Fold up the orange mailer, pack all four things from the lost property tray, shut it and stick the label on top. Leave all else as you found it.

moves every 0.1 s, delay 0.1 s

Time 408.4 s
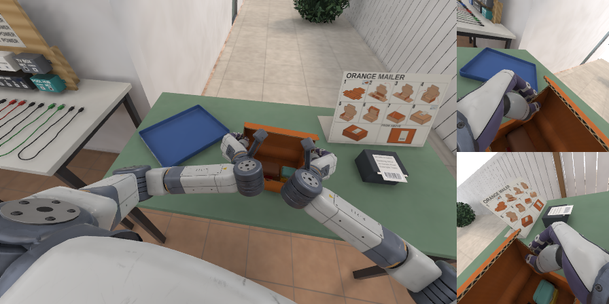C550 R568618345500547588600494503000t517539623i521554626m504551624r488549621l473549609e604611250 L513618359543546577586506449000t517460624i520445626m505449625r488454620l472451609e435615312 E524551

R493531484509498497500t499518493m501498499e489525466 L498530483510503498500e488521468
R494523491506498498500e492517477 L500523489506502499500e492514477
R496513497 L501513495
L502506499500501500500
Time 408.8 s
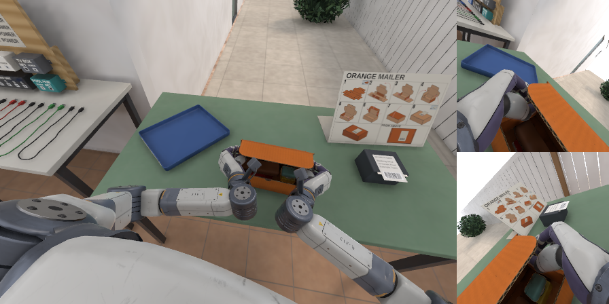C550 R567625340501537593599490503000t517539624i522554627m505551624r488549621l473549609e602618241 L512625355545537581585510448000t516460624i518446626m505449625r489453620l472451609e431621304 E524551

Lt498482492m500505498r499500500
hold
Lt499490496i501509497m500503499
Lt500499500i500501500m500501500r501500500
Lt500502500i500498500m500498500r501498500l500498500
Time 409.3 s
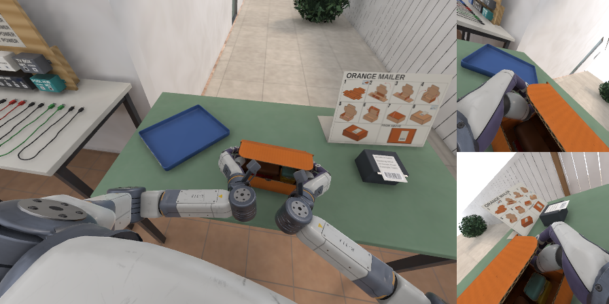C550 R567625340500537593599490503000t517539624i522554627m505551624r488549621l473549609e601618240 L511625354545536581585510448000t516461624i518445626m504448626r488453620l472451609e431621303 E524551

Lt500504500i499497500m500496500r501496500l500496500
Ri498481492m500498499 Lt500509500i499490500m501489500r500485501l499491500
Lt499508501i501491499m500490500l499483501
R498503501 Li502492498m500489499r499492500l500487500
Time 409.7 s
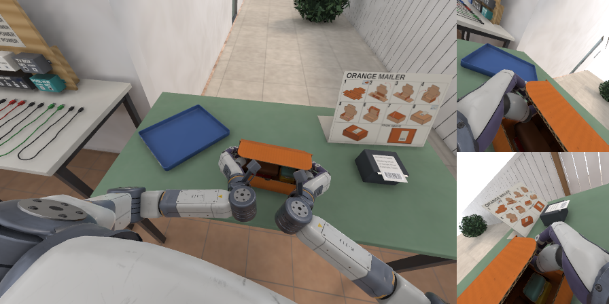C550 R567625340500537593599490504000t516539624i520554626m505552624r488549621l473549609e601618240 L512626354546537581585510448014t516467624i518437626m505440626r489443621l472444609e431621303 E524551

Li504496498m499493498r499494500
Lt500501500i503500499m499497499l501497499
Lt500501500i501503501m500502501
L498498495i500504501l500499500e498503495
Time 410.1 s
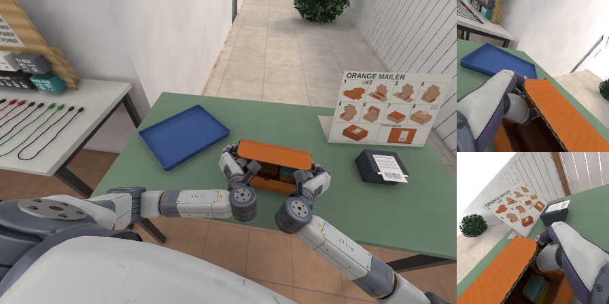C550 R566625340500537593599490504000t516539624i520553626m505552624r488549621l473549609e601618240 L512626354546537581585510447024t515470625i521432625m504432625r488435621l473433609e431621303 E524551

L492495485m500503501e494509482
L488492475i500504500m500502500e490514469
L485490470e489516462
L481489473500500500500i500501500e486514460
